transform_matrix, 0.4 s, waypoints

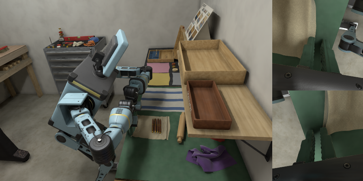R 348 -205 23, 0 0 -100, 100 -1 0, 12. L 354 -52 22, 1 1 -100, -100 4 -1, 13. Base. Camera 566 -1022 833, -16 84 -52, 99 13 -8
right matrix: 0.012 1.000 -0.002 0.348 1.000 -0.012 0.003 -0.205 0.002 -0.002 -1.000 0.023; gripper: 0.012
left matrix: -0.036 -0.999 0.008 0.354 -0.999 0.036 0.010 -0.052 -0.011 -0.007 -1.000 0.022; gripper: 0.013
base: 0.000 0.000 0.000

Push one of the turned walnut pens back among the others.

right matrix: 0.012 1.000 -0.007 0.365 1.000 -0.012 -0.004 -0.204 -0.004 -0.007 -1.000 0.055; gripper: 0.000
left matrix: -0.036 -0.999 0.007 0.367 -0.999 0.036 0.011 -0.025 -0.011 -0.007 -1.000 0.055; gripper: 0.020
